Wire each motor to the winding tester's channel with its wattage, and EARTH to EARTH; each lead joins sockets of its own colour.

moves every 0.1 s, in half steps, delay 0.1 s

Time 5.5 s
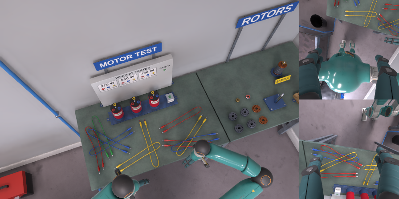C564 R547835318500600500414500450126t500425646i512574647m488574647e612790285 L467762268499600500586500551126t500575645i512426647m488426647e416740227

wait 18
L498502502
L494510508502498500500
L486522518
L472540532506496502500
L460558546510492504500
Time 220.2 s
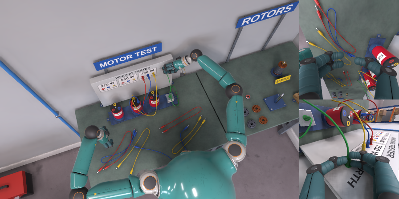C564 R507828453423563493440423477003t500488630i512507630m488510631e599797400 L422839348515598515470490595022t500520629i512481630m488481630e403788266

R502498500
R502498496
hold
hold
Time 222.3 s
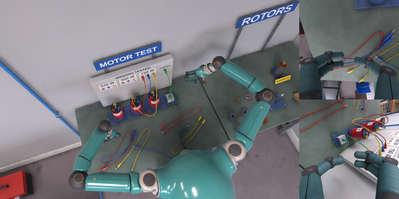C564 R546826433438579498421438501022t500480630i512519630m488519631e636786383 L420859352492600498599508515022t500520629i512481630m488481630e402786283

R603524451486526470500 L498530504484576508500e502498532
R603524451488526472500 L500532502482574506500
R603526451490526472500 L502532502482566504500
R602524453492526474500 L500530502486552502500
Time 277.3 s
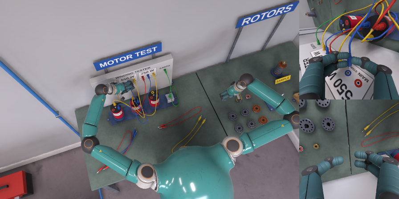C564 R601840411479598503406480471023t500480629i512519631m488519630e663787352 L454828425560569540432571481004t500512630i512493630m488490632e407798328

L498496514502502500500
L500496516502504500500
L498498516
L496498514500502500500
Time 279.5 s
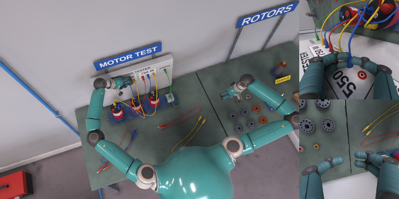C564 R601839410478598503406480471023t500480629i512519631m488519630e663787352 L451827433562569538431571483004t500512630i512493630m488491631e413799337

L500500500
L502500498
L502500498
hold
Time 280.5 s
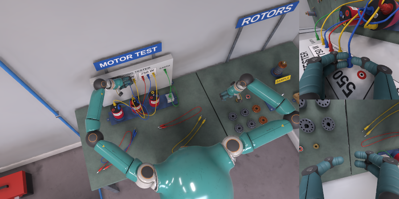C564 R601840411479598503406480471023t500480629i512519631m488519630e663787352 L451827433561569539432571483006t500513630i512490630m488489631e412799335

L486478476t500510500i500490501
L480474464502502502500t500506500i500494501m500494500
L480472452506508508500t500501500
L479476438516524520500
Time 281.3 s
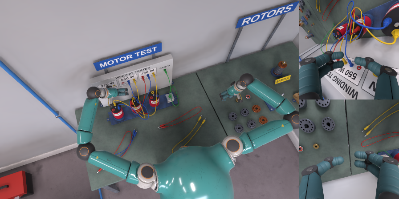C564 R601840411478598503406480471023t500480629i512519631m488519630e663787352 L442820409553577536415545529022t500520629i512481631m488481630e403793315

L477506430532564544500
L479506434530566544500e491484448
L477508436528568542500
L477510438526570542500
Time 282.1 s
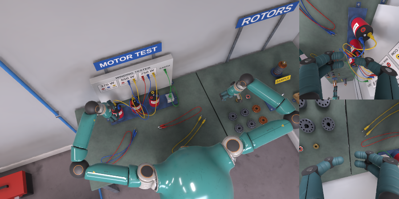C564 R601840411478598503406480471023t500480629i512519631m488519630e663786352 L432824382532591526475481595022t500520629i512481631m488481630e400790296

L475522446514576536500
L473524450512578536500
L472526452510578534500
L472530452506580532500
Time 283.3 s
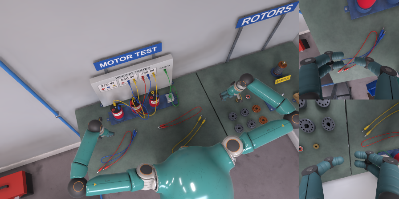C564 R601840411478598503406480471023t500480629i512519631m488519630e663786352 L412847353497600507600504493022t500520629i512481631m488481630e403784275

L466554468484580520500
L466558468482580518500
L466564468480578516500
L472564476482568514500
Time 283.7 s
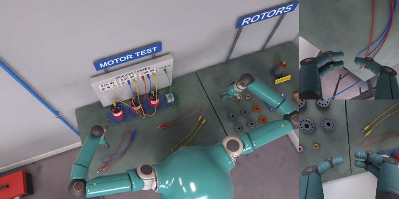C564 R601840411478598503406480471023t500480629i512519631m488519630e663786352 L405860345485599500576512437022t500520629i512481631m488481630e403785273

L482560484484554510500
L490550490490532506500
L496536496
L500520498
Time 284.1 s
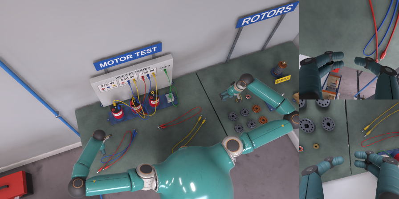C564 R601840411479598503406480471023t500480629i512519631m488519630e663786352 L401872342478598497550509414022t500520629i512481631m488481630e402787275

hold
hold
L500498500498500500500
hold
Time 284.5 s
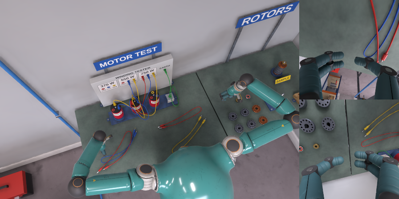C564 R601840411478598503406480471023t500480629i512519631m488519630e663786352 L401873342478598497551509414022t500520629i512481631m488481630e402787275

hold
B499500500
B490500500
L500500500 B476499500
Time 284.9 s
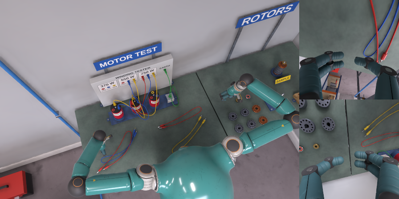C564 R601840411479598503406480471023t500480629i512519631m488519630e663786352 L401873342478598496551508414022t500520629i512481631m488481630e401787276

B461498501
B451498501
B450498501
B456498500
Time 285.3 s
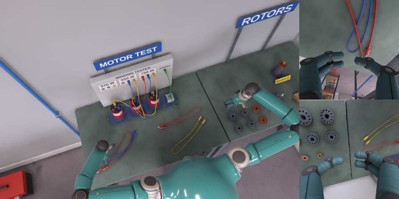C564 R607840394478598503406480471023t500480629i512519631m488519630e668786339 L407873325478598496551508414022t500520629i512481631m488481630e406787261

B468498500
L500502504500500500500 B485499500
hold
hold
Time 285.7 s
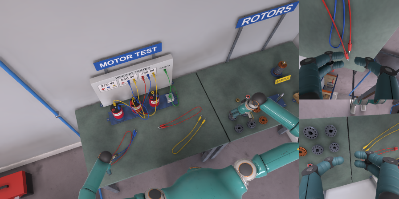C564 R611839383478598503406480471023t500480629i512519631m488519630e673786325 L411873313478597497551509414022t500520629i512481631m488481630e412787247

L498504504
hold
hold
hold
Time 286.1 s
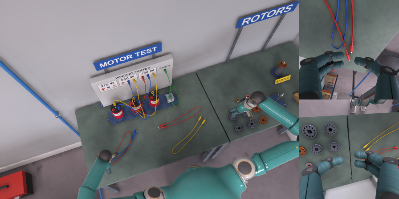C564 R611840384478598503406480471023t500480629i512519631m488519630e672786326 L411873314478598497551509414022t500520629i512481631m488481630e411787248

hold
L502506498
L506522494
L508538492
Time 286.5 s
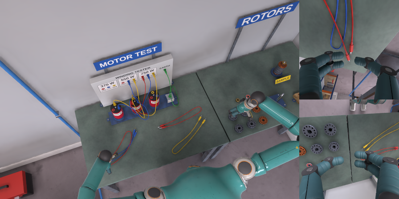C564 R611840384478598503406480471023t500480629i512519631m488519630e672786326 L411874314478598497551509414022t500520629i512481631m488481630e411787248

L510548492
L510548494
L508538496
L504522500
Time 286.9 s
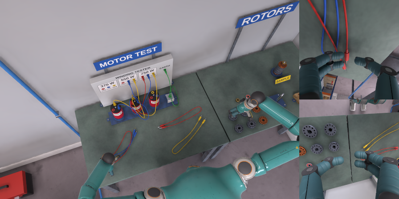C564 R611840384479598503406480471023t500480629i512519631m488519630e672786326 L413884313478598497551508414022t500520629i512481631m488481630e410790251

L502512502
L500512500
L498510498
L496506496
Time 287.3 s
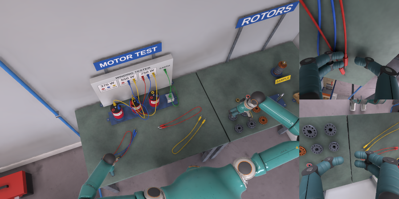C564 R611840384478598503406480471023t500480629i512519631m488519630e672786326 L414887313478598497551508414022t500520629i512481631m488481630e410792252

L498506496
hold
L500504498
hold
Lm500500501
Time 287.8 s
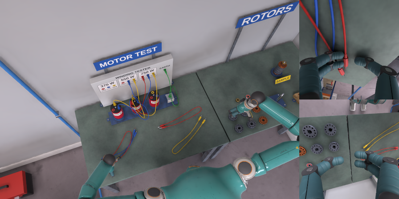C564 R611840384478598503406480471023t500480629i512519631m488519630e672786326 L413888312478598497551509414022t500520629i512481631m488481630e409792252

L500502500t500495501i500505500
hold
L500504500i500505500
Lt500497500i500505500
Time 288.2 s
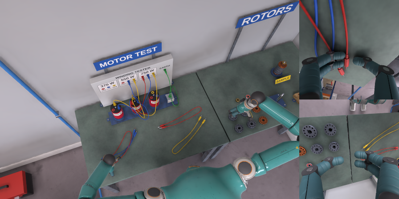C564 R611840384478598503406480471023t500480629i512519631m488519630e672786326 L413888312478598497551508414016t500516629i512484630m488481631e410792252

L500502500i500505500
Lt500498500
Lt500497500i500504500
Li500504500
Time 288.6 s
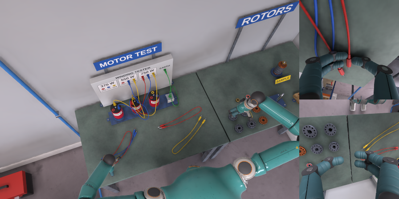C564 R611840384478598503406480471023t500480629i512519631m488519630e672786326 L413888312478598497551509414011t500513629i512489630m488481631e410792252

L500504500t500501500i500500501m500501499
Lt500499498i500501499m500504498
Lt500495496i500504498m500507497
Lt500493496i500505498m500507497
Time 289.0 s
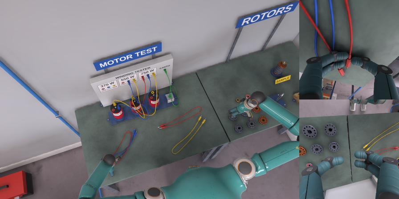C564 R611840384478598503406480471023t500480629i512519631m488519630e672786326 L413888312478598497551509414009t500513628i512490629m488483630e409792252

hold
Lt500494497i500506498m500505498
hold
Lt500494497i500507498
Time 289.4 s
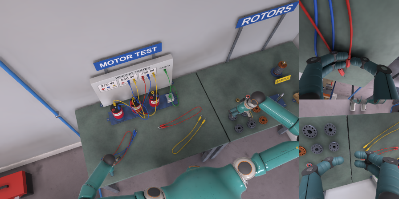C564 R611840384478598503406480471023t500480629i512519631m488519630e672786326 L413888312478598497551509414006t500511628i512491629m488486629e409792252

Lm500505498
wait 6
L500498498t500491495i500509496m500507497
L500494498t500485490i500514493m500513494
L500484502t500482488i500516491m500515492
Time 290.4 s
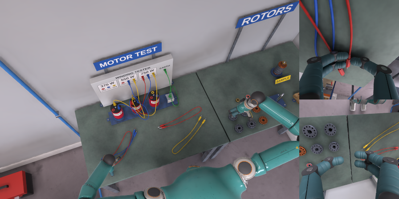C564 R611840384478598503406480471023t500480629i512519631m488519630e672786326 L413888312478598497551508414005t500511628i512491630m488486629e410792252

L502474504t500485490i500514492m500512493
L502466510504498500500t500485490i500513493m500512494
L502460520510494498500i500513493
L502456536518490496500
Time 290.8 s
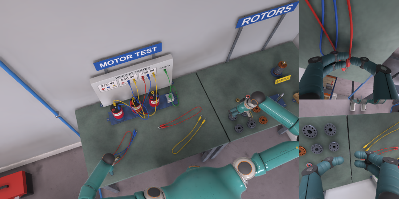C564 R611840384478598503406480471023t500480629i512519631m488519630e672786326 L413882313478598499552510415005t500510629i512492630m488486630e411789250

L505454552526488492500
L505452566534484488500
L505448576542480486500
L507446582548476480500
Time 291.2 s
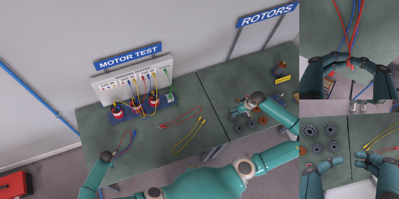C564 R611840384478598503406480471023t500480629i512519631m488519630e672786326 L414873324483598514560522423004t500510629i512492630m488486630e412787248

L507446584550476477500
L507444584550476473500
L507446582550478471500t500483488i500515491m500515492
L505448580550480467500t500481485i500517489m500516490
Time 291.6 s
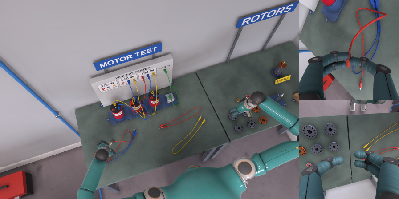C564 R611840384478598503406480471023t500480629i512519631m488519630e672786326 L416859345495586550579534449004t500510629i512492630m488486630e413784245

L507450580548480462500t500479483i500519488m500518489
L507448582546482460500
L507450580544486460500
L505458568536492466500
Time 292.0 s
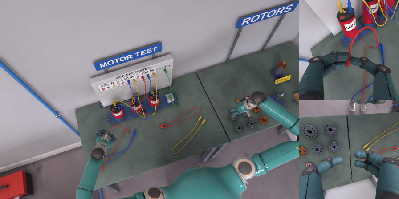C564 R611840384479598503406480471023t500480629i512519631m488519630e672786326 L418847364507563577593523472004t500510629i512492630m488487630e412787248

L505468554528494474500
L506472548524496476500t500480484i500518489m500517490
L506474544522498478500t500482487i500515491m500514492
L504476540518498482500t500484489i500514492m500513493
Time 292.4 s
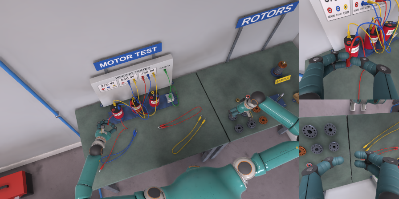C564 R611840384479598503406480471023t500480629i512519631m488519630e672786326 L419840376514544589598509480004t500511630i512492631m488487630e410791254

L504480538514498484500
L504482536514500484500
L506482536514500484500
L504486540514500482500e492548522
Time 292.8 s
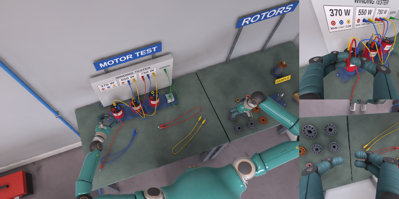C564 R611840384478598503406480471023t500480629i512519631m488519630e672786326 L420836383517534593598501482004t500511630i512492631m488487630e408796257

L507496556516500482500
L509514564514500484500
L508518548
L506514526504500498500
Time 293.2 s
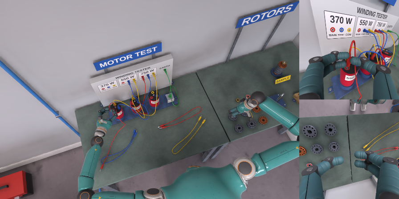C564 R611840384479598503406480471023t500480629i512519631m488519630e672786326 L421835395520521596598490481004t500511630i512492631m488487630e407809265

L504508510
L502508504
hold
L500502502
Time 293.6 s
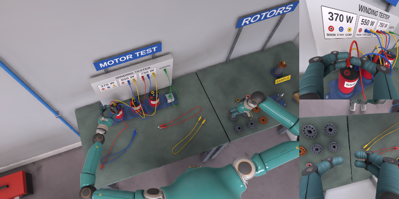C564 R611840384479598503406480471023t500480629i512519631m488519630e672786326 L422837398521519596598489481004t500511630i512492631m488487630e407813268

hold
hold
hold
hold
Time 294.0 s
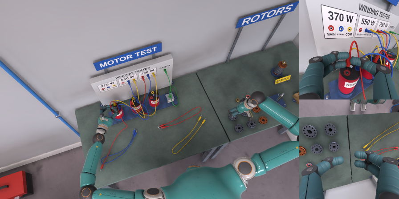C564 R611840384479598503406480471023t500480629i512519631m488519630e672786326 L422838399521520596598489481004t500511630i512492631m488487630e407813269

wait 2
L500502500
L502508500
L504514500502500500500
L504518500
L504518500504500502500
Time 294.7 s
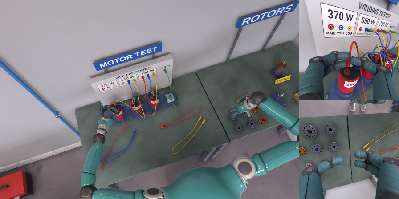C564 R611840384478598503406480471023t500480629i512519631m488519630e672786326 L422839399521519596598489481004t500511630i512492631m488487630e407815268

L502514500
L500514500500500500500
L500512500
L500514500
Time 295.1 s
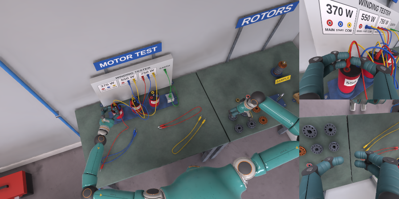C564 R611840384478598503406480471023t500480629i512519631m488519630e672786326 L423842399520518596598490481004t500511630i512492631m488487630e407819268

L500512500
L500514500t500482486i500516490m500515491
Lt500480484i500517488m500517490
Lt500478482i500519487m500518489
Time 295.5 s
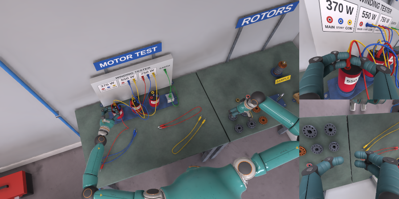C564 R611840384478598503406480471023t500480629i512519631m488519630e672786326 L423844399520518596598490481004t500511630i512492631m488487630e407821268

hold
hold
L500512500
L500516500
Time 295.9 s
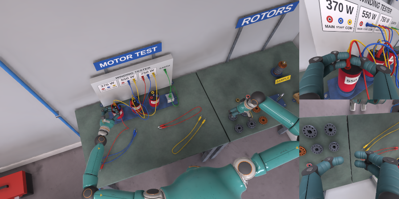C564 R611840384478598503406480471023t500480629i512519631m488519630e672786326 L423844399520518596598490481004t500510630i512492631m488487630e407821268

L500520500
L500524500
L500524500
L500520500
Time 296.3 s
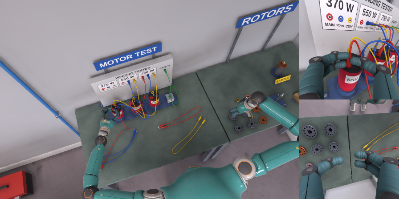C564 R611840384478598503406480471023t500480629i512519631m488519630e672786326 L423846399520517596598491481004t500510630i512492631m488487630e407823268

hold
hold
L500512500
L500504500
L500500500
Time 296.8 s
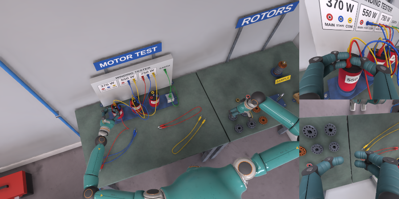C564 R611840384478598503406480471023t500480629i512519631m488519630e672786326 L423846399520517596598491481004t500510630i512492631m488487630e407823268

L500498500
hold
Lt500480484i500518489m500517490
Lt500478482i500519487m500518489
hold
Lt500480485i500517489m500516491
